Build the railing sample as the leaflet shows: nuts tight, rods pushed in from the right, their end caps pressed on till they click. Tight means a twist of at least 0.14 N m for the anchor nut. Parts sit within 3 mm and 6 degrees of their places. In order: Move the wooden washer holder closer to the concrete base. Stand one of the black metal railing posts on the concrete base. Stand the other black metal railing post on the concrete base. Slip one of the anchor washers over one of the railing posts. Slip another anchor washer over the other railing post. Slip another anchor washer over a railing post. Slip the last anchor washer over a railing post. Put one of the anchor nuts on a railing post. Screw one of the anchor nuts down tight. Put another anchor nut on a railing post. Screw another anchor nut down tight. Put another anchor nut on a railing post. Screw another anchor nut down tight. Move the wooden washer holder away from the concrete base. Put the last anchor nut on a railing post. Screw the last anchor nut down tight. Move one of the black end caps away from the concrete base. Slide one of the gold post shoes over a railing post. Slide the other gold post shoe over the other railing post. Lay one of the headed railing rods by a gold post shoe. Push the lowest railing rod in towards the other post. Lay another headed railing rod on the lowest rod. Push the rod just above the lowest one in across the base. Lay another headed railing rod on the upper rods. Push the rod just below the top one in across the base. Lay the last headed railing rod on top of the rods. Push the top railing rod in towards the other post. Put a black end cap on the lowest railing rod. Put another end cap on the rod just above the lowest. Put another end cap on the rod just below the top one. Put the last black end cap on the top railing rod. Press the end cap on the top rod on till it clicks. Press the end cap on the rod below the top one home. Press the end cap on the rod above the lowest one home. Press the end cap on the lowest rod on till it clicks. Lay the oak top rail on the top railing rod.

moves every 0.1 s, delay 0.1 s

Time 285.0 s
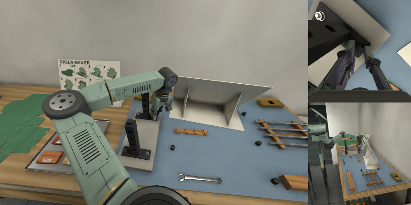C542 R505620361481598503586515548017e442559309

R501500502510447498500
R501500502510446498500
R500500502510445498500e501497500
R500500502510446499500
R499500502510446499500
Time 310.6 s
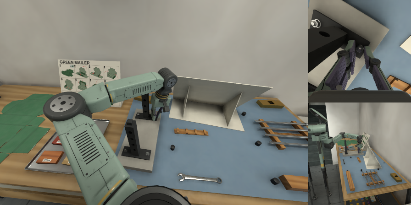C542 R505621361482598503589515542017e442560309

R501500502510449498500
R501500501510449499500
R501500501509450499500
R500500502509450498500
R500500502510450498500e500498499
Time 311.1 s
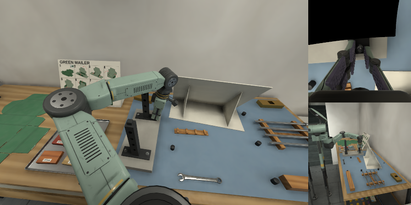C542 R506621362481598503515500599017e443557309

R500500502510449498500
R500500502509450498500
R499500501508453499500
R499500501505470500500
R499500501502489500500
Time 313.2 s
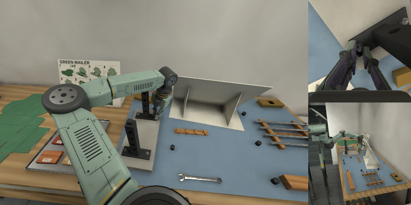C542 R506621363482598503425484564012e444554309

R501501499494533501500
R501501499493535501500
R500500499493535501500
R500500499494535501500
R500500498494536501500
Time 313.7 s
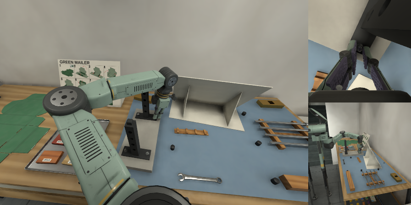C542 R506621363482598503477493597012e443556309

R500500498493536502500
R500501498493535502500
R500501498493537501500
R499500498493536501500
R499500499494533501500
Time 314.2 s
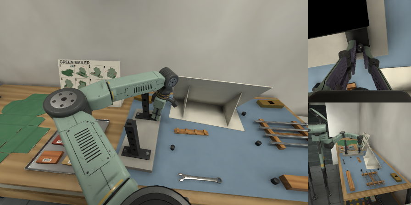C542 R506621362482598503542505591014e443558309

R500501499496520500500
R500501500498507500500
hold
hold
R500501500500500500510
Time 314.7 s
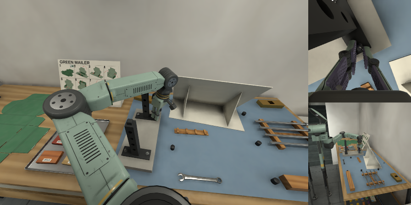C542 R506621361482598503563509577013e442558309

R500501500500500500505
hold
hold
hold
hold
R501494500
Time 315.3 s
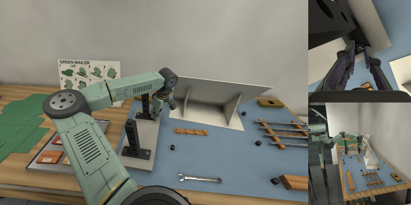C542 R506621361482598503563509577018e442558309

R503487499500499500525
R509483495501495498500
R515484492501492497500
R519488488501489495500
R521493486502486494500e500502501
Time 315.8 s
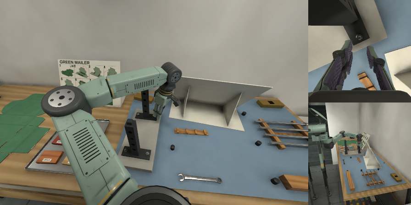C542 R511614359485599503556506582034e443555309

R522496485502485494500
R523499485501485493500
R523501485501484493500
R522503486501485494500
R521506486500485494500
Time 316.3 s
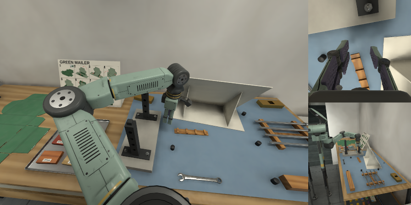C542 R523613351496600503530498595043e444556309

R520509486499486493500
R515509489499489494500
R510507493500492496500
R506505496500495498500
R503502498500498499500
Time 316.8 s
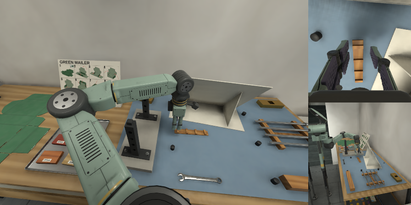C542 R531617345505600503510496599043e444558310

hold
hold
hold
R501506500
R502513500
R502519499
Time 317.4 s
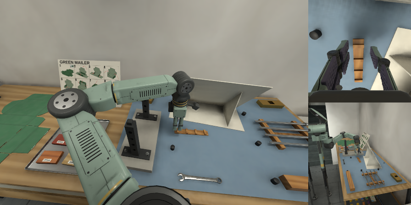C542 R532618345505600503508496600043e444559311

R502522499
R503519499
R502513499
R501509500
R500507500
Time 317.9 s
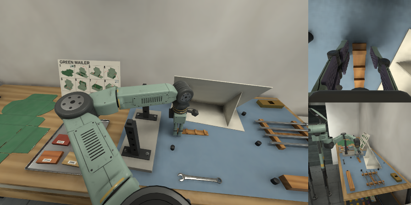C542 R533628344505600503508496600043e445563312

R500504500
hold
R500500500500500500481
hold
hold
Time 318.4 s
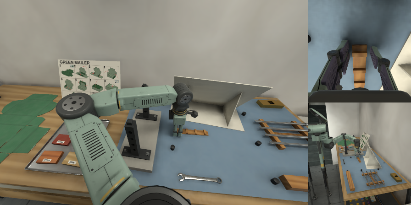C542 R533630344505600503508497600042e445564313

hold
hold
hold
R500500500500500500492
hold
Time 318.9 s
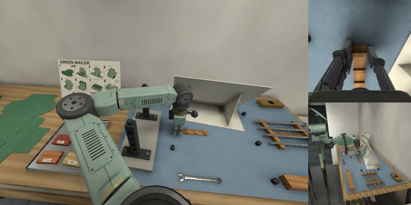C542 R533630344505600503508496600029e445564313

hold
hold
R500501500500500500504
hold
hold
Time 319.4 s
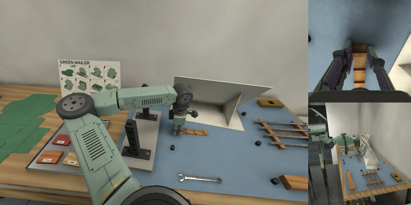C542 R533630344505600503508496600029e445564313

R500493500
R500482500
R499468501
R496456501
R491451502
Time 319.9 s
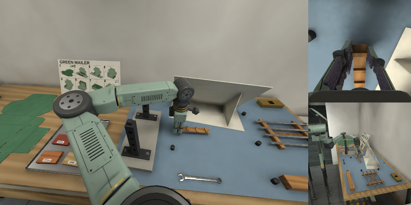C542 R533622344505600503508496600029e445561312

R487451503
R483450504
R482451504
R481451504
R482452504
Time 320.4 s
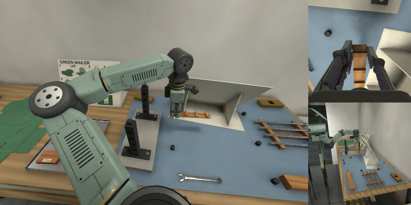C542 R526595346506600503508496600029e442549305

R482451505
R482451505
R482453504
R482455504
R485461504
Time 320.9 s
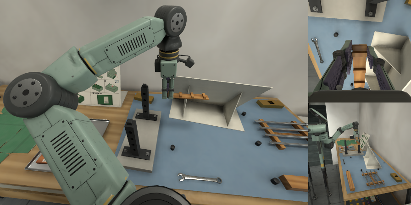C542 R516568348506600503508496600029e442540299

R488469503
R492479503
R495488502
R498495501
hold
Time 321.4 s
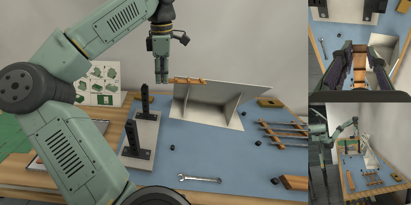C542 R510553350505600503508496600029e445534298

R500500500
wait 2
B500495500
B499488500
B499480500
B499472500
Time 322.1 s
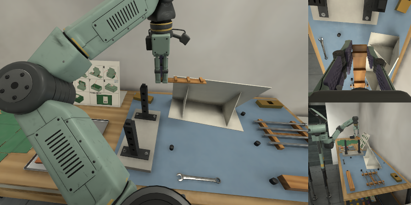C542 R510553350506600503508496600029e445534297

B499467500
B498464500
B498464501
B498465501
B499467500
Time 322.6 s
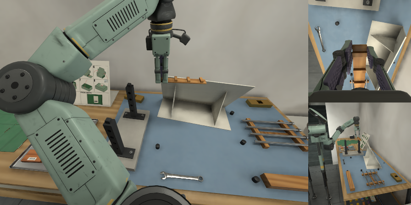C542 R510553350505600503508496600029e445534298

B499472500
B499479500
B499487500
hold
hold
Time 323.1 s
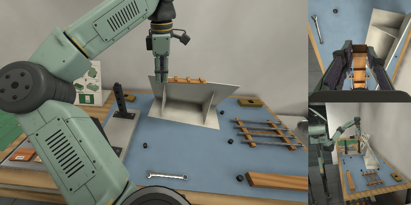C542 R510553350505600503508496600029e445534298

hold
hold
hold
R496497507
R490494516
